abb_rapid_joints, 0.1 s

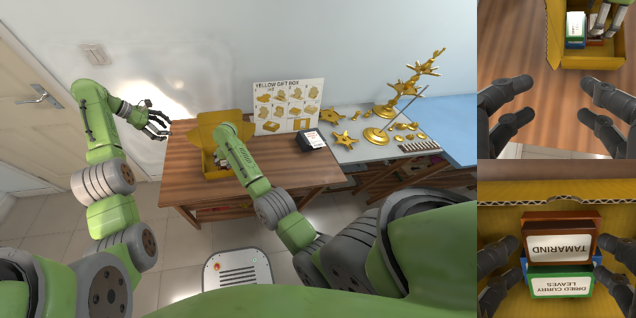R joints -22 0 62 40 32 -111 -35, 575 -16 843, 21 1 -98, -4 100 0, 74, tips 18 -44 147, 18 47 146, -18 46 147, -18 -44 147. L joints 19 32 62 13 90 -136 47, 644 231 1027, 13 -58 -80, -99 -8 -11, 44, tips 19 30 146, 18 -30 147, -18 -30 147, -18 30 147. Torso joints 684. Base. Head -8 55. Camera 106 -8 1520, 57 -8 -82, -14 -99 0
T_ROB_R: MoveAbsJ [-22.1,0.4,62.2,40.5,32.2,-111.2,-34.8], vmax, fine, tool0;
T_ROB_R: g_MoveTo 74.4;
T_ROB_R: Set_thumb [18.5,-43.7,146.7];
T_ROB_R: Set_index [18.4,46.7,146.4];
T_ROB_R: Set_middle [-18.4,46.2,146.8];
T_ROB_R: Set_ring [-18.4,-44.0,146.8];
T_ROB_L: MoveAbsJ [18.6,31.7,62.4,13.3,89.6,-136.3,47.0], vmax, fine, tool0;
T_ROB_L: g_MoveTo 44.1;
T_ROB_L: Set_thumb [18.6,29.7,146.3];
T_ROB_L: Set_index [18.4,-30.4,146.7];
T_ROB_L: Set_middle [-18.4,-30.2,146.5];
T_ROB_L: Set_ring [-18.4,30.2,146.9];
Set_torso [683.8];
Set_base [0.0,0.0,0.0];
Set_head [-8.1,54.9];

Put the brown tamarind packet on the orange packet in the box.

T_ROB_R: MoveAbsJ [-20.4,2.8,65.5,38.5,35.3,-116.6,-33.7], vmax, fine, tool0;
T_ROB_R: g_MoveTo 87.4;
T_ROB_R: Set_thumb [18.5,-52.3,146.7];
T_ROB_R: Set_index [18.4,54.3,146.4];
T_ROB_R: Set_middle [-18.4,53.7,146.8];
T_ROB_R: Set_ring [-18.4,-52.5,146.8];
T_ROB_L: MoveAbsJ [18.6,31.7,62.3,13.3,89.5,-136.3,46.9], vmax, fine, tool0;
T_ROB_L: Set_thumb [18.6,30.5,146.0];
T_ROB_L: Set_index [18.4,-30.1,146.7];
T_ROB_L: Set_middle [-18.4,-30.6,146.9];
T_ROB_L: Set_ring [-18.4,30.1,146.9];
